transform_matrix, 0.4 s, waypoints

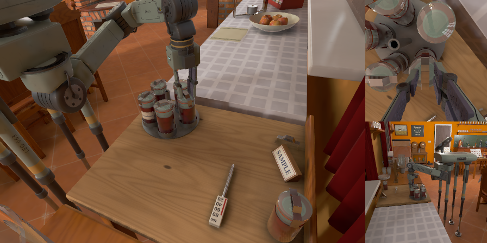R 561 184 138, 0 0 -100, 70 71 0, 26. Base. Camera 802 -331 504, -34 67 -66, 91 40 -7
matrix: -0.715 0.699 0.003 0.561 0.699 0.715 0.004 0.184 0.000 0.005 -1.000 0.138; gripper: 0.026
base: 0.000 0.000 0.000

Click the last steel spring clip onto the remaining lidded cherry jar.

matrix: -0.718 0.697 0.001 0.562 0.697 0.718 0.002 0.184 0.000 0.002 -1.000 0.149
